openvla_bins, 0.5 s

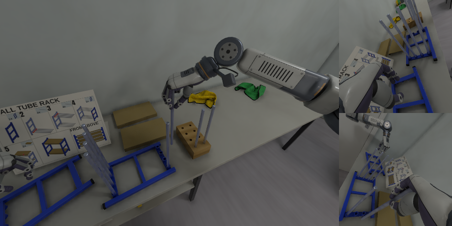R 14 -28 475, -22 70 68, -98 -14 -17, 3, tips 15 38 124, 24 53 125, 6 57 126, -10 42 56, -22 42 51. L -455 205 413, 0 75 66, -56 55 -63, 30, tips 16 -24 124, 24 -70 126, 6 -70 125, -10 -40 66, -21 -39 60. Base. Camera 632, 0 -75 -66

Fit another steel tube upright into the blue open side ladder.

107 178 153 127 116 116 0 128 128 128 128 128 128 128 128 128 128 128 128 128 128 128 128 128 128 128 128 128 81 128 128 128 128 128 128 128 128 128 128 128 128 128 128 128 128 128 128
